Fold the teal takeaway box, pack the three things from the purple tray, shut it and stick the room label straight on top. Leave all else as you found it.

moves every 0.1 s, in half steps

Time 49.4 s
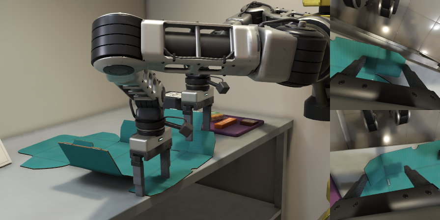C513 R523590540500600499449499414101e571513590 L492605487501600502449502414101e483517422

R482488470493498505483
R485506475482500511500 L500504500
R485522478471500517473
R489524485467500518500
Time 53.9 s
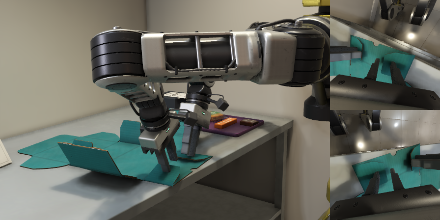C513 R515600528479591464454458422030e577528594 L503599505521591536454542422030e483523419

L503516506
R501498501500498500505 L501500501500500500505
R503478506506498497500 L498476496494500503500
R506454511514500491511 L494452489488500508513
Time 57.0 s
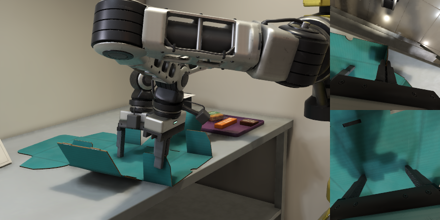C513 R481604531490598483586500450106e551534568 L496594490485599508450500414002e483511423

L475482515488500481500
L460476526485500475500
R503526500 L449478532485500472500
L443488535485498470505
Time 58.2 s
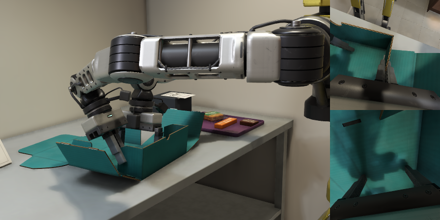C513 R480604531490598483586500449105e550534568 L474595503543586474449499414003e485527458

hold
R506520500e501500501 L499506504501498501490
R509482502e503480511
R513440507499498499460e512462525 Le500496500
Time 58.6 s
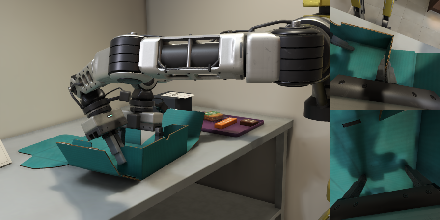C513 R481603532491598484586499449106e551533569 L474596503543586474449500414002e485527458

R513402498488500508460e527450544
R518398481478502515461
R524416457470502518500
R530436435465500520500
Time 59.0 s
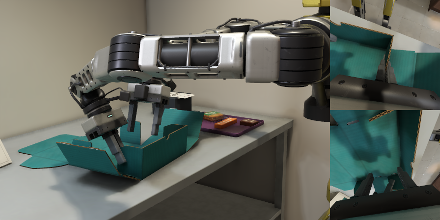C513 R485583527481593470586500449065e558525579 L474596503543587475449500414002e485526458

R533472416465500520500
R533508411467502518500
R523550437479502511500e509542505
R510576471492500503460e501542496
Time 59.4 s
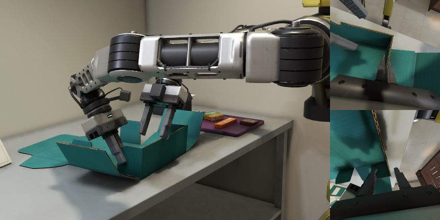C513 R492583511470582451585500448050e563531584 L474596503543587475449500414002e485526458

R502558489497498500460
R501522499499500501480
hold
L500504500
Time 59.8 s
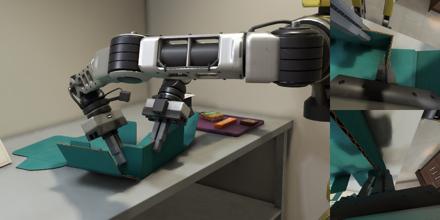C513 R493590509469580449586501449004e563535584 L474596504543587475450500414002e485527458

hold
L500504500501500501518
hold
hold
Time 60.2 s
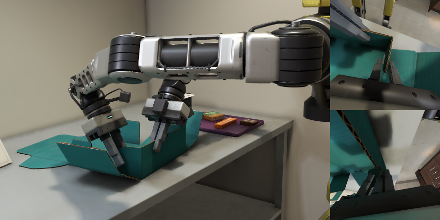C513 R492590509469581450586501449003e563535584 L474596504543587475449500414020e485527458

hold
L493500502502500504524
L467500518509502517500
L439498537518502530500
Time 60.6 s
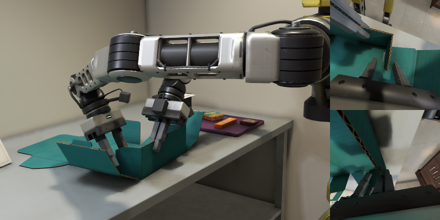C513 R492590509469581450586501449003e563535584 L473596504540588476449500414044e485526458

L427496544523500537500e501478501
L423496546523500540500e503476500
L421494544523502540500
L423494546523502540500
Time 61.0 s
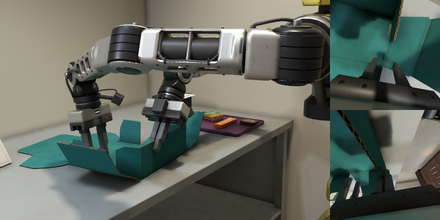C513 R492590509469581450586501449003e563535584 L455595515510599493448499414044e485522459

L423492546524500539500
L428492543523500537460
L457496526514500523460
L486498509506500508467
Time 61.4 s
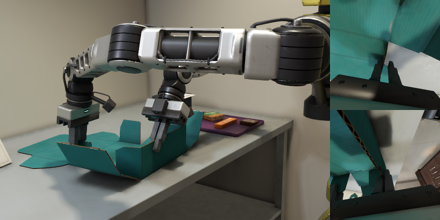C513 R492590509469581450586501449003e563535584 L441594523486599508448500414003e485522459

hold
R500504500500500497500
hold
hold
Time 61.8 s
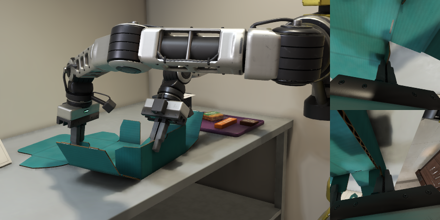C513 R492590509469581450586501449003e563535584 L441594523486599509449500414002e485522458

L511492494499500501505e498482490
L525484488e493470480
R501504501 L542482478497500494500
L553484472492500488505
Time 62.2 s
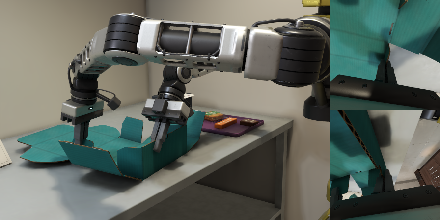C513 R493590509470581449586500449003e563535584 L445591521484598509450500414003e484517454

L564494466489502482500
L572504463488502478500
L575522460488502478500e496498475
L566532463489502482500e496502480
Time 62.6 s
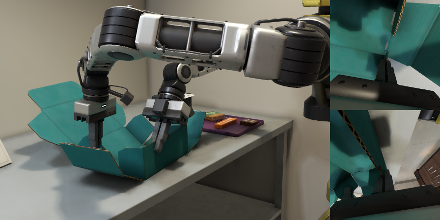C513 R493590509471581448586498449003e563535584 L457590514494600503450499413003e483514447

L532520483e498506496
L496502504495502493537e502506515
L478492515500502500500
L475486515503506506540
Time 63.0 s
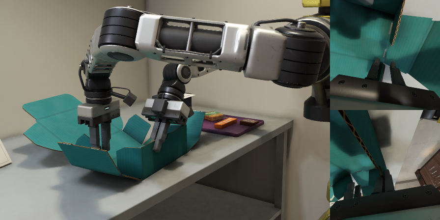C513 R493590509470581449586500449003e563535584 L459592513498600501449500414029e483515448

L482480508502526507540
L486474501497546506540
L489472498495556506523
L489470498496558507500e501484496
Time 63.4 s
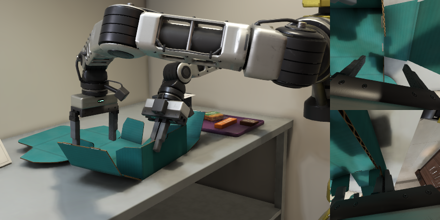C513 R493590509470581449586500449003e563535584 L455587514494600502430497428103e483513448

L489472498496558507500e502482491
L486472498497558506500e500488494
L487472499496560504500
L489474500496558507500
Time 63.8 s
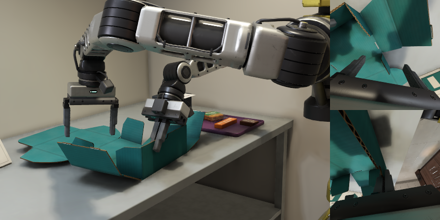C513 R492590509470581449586500449003e563535584 L452579514490599503405491471103e483510446

L490482505496558507500
L489492509496558507500
L488504513496558507500e500504508
L488512519496558507500e501506514
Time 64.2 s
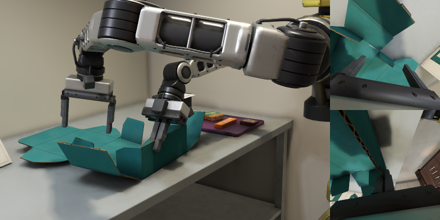C513 R493590509470581449586500449003e563535584 L450577515486599505401486510103e483510446

L490518523496558507500e499514518
L491520522497556506500e499516516
L493512513497534503500e500512508
L497504503499512501500e500502503
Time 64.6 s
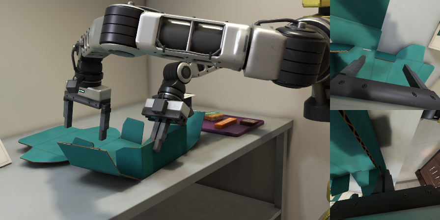C513 R492590509470581449586500449003e563535584 L448580519485598509415482550103e483513449

hold
hold
L493532505
L488564508
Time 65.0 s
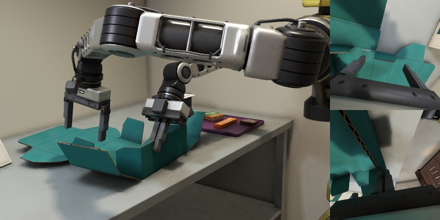C513 R493590509470581449586500449003e563535584 L448581519484598509416482551103e483515450

L488580508
L490570505500500500495
L507538495
L523504486500500500494
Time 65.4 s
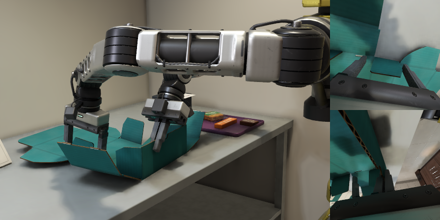C513 R492590509470581449586500449003e563535584 L446597520485599508416483551098e483523452

L526480483
L528476485498500496487e498474479
L529472483495500490500e499474486
L533476479491500486488
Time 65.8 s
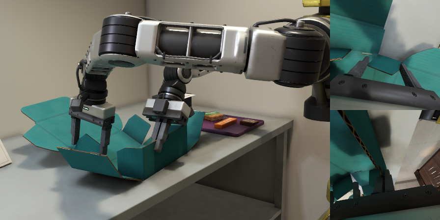C513 R493590509471581449586499450003e563535584 L451591517485598509415482550084e483517447

L537474480489500485500
L546472480489502479490
L550480475488502478490
L544498473489500482479
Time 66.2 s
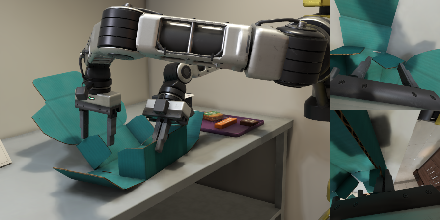C513 R494590508472581448587499451003e563536583 L457585514492600505414491551073e483514445

L543506474491500486500
L541516473
L537520474e499496480
L532522477
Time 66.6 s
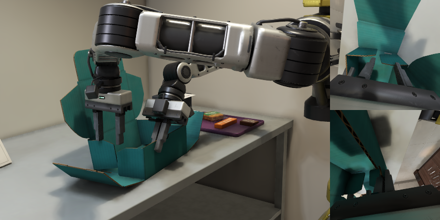C513 R493590508471581448587499450003e563536583 L466584509498600501414497551052e482512440

L522524485
R495504506503504500523 L512524490
L508522494
hold
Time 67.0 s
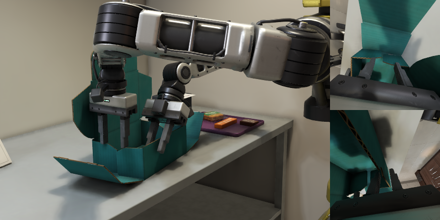C513 R493591509470581450586500449026e563536583 L468585507497600502414497551052e482512438

L508522494
R502492504
R511456524
R522422550499504499474
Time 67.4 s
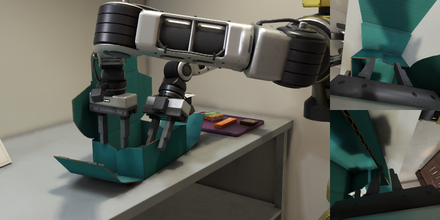C513 R494587511470581450586500448026e565533585 L468585507498600501414497551052e482512438

R526430575494520489500e551458544
R525458594491538478500
R524480607489548471500
R525488612489552468500
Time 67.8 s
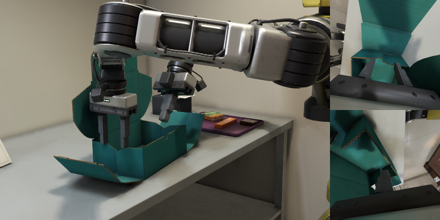C513 R500576531469582453569486429000e578527595 L468585507497600501414497551052e482512438

R525492615489554468500
R525494615489556468500e558484526
R525494615489554468500e550480519 Le499506504
R526494614490554469500e542484514
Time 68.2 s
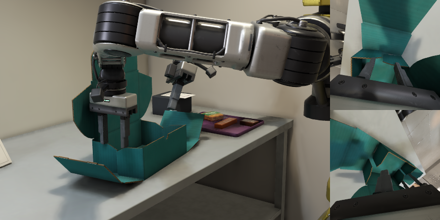C513 R505574556470586458529466410000e590524601 L468585507498600501414497551052e482512438

R528498612490554469500e539492511
R532502610489554468500e536490508
R540514604489554468500
R542526596490552469500
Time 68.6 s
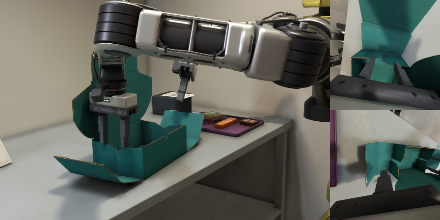C513 R513574580474589462482457412000e599522603 L468585507497600501414497551052e482512438

R536552571492544473500
R522576539493534480500
R500596503497518489500
R486600477e478532494
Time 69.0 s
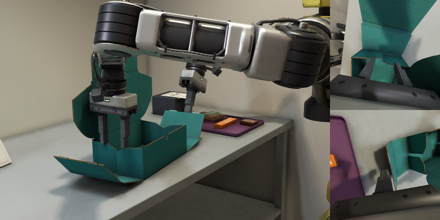C513 R518590589479591463454457422000e600527603 L468585507497600501414497551052e482512438

R485566478e478520494
R494522492e491506498
hold
hold
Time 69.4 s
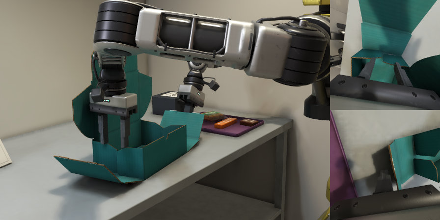C513 R516598587479591463454458422000e597530602 L468585507498600501414497551052e482512439

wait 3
R500500500
hold
hold
R490498488500498500500
R481492477499496501500
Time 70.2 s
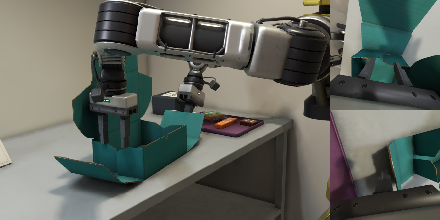C513 R516598586479591463454458422000e597530602 L468585507498600501414497551052e482512438

R473478462496498502500
R470466450494500503513
R471462452490500505500
R476464459489498506521
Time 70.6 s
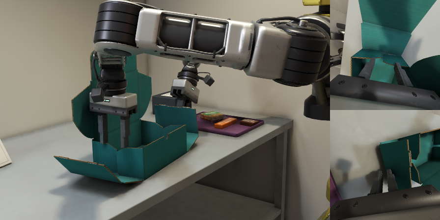C513 R510591576477588459456453423013e593529601 L468585508497600502414497551053e482511438

R479470464489500506500
R480478468490500505520e489492498
R482488470 L505522494
R480492468499500501510
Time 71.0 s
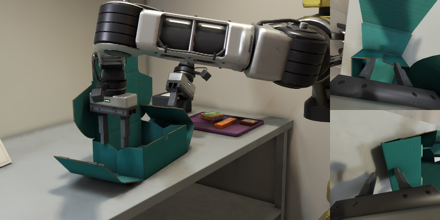C513 R506586569474585454458447426050e591528601 L468585507498600501414498551051e482512438

R480494465504500498500
R479496464507500495500
R476496461511500494500
R474494457515500492500
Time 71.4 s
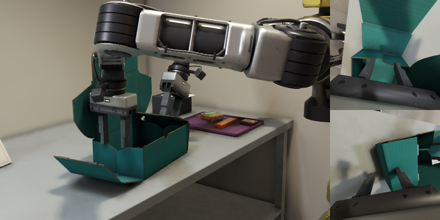C513 R502584562476587457457450424060e584525598 L468585507498600501414498551052e482512438

R471498457517500494500
R470504462520500496497
R476516476528502496500 L505518494
R481526488537502496500e452468467 L507514493
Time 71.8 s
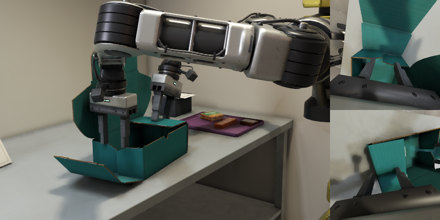C513 R496585554479594473455467417056e574521593 L468585507498600501414498551052e482512438

R487534496538502497500 L505512494
R490536502537504498495 L505510494
R492540506536506503500 L504508496
R489540509534506507489
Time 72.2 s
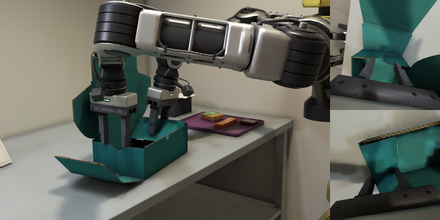C513 R494592554480598501452491413052e565516586 L469585507499600500414499551052e482512438

R489536512529504513500
R491532513519502518487
R493522513511500515500
R498514509505500510490
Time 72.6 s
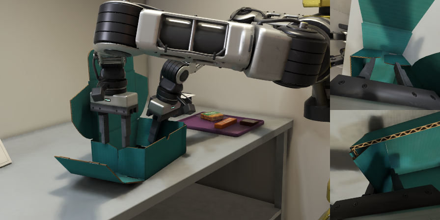C513 R492598556469594517451500413029e563517584 L469585507499600501414499551052e482512438

R500510511503500506490
R502508510501500501490e501498501
R503508511500500500490e503498503
R502506510499500499492
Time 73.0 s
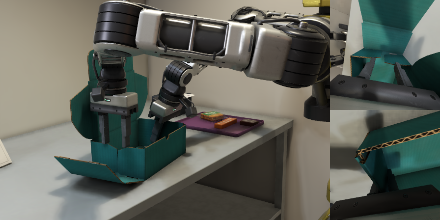C513 R492598558467593518451500413014e564516585 L469585507499600500414499551052e482512438

R503512508
R500518506
R503526506
R504536504
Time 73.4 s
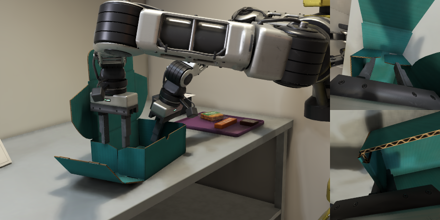C513 R492599558466592518452500412009e564517585 L469585507499600501414499551052e482512438

R507544504
R509544502
R510550504
R511556502
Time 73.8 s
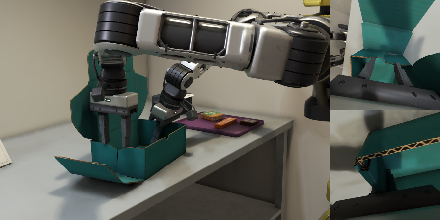C513 R493601558466592518452500412010e564518585 L469585507499600501414499551052e482512438

R510554504
hold
hold
R504540504 L493486478500488494460
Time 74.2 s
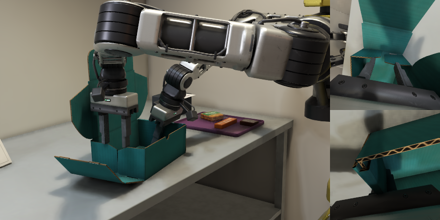C513 R493602558467593518452500412009e564519585 L469585507499600501414499551052e482512438

R500530503500500500500 L488464454501472490460
R496520502501498501500e496502496 L479464446504456487463
R490512502501496501500 L474478449505446483500
R490510502 L471486449505442480500
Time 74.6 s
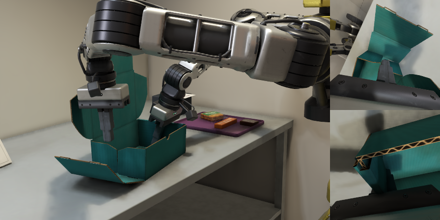C513 R492602558468593517453500412009e563518584 L466579496508600504403506523000e483511426

L472488447503440481500e508500450
L475488447503440481500
L472490450505440483500
L472496450505442483500
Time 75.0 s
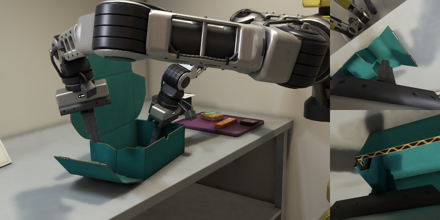C513 R492602558468593517453500412009e563518584 L460576484517597514404520479000e485512415

L472500450505442483500
L472506450505442483500e514506458
L471510452503442481500e517510458
L473516456505442483500e514518461
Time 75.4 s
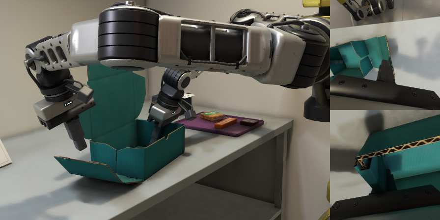C513 R492602558468593517453500412009e563518584 L454576473521594526426533441000e488514405

L476526461505444483500e514516467
L482546475504454487500
L491568489501466490500
L503588511500482494500
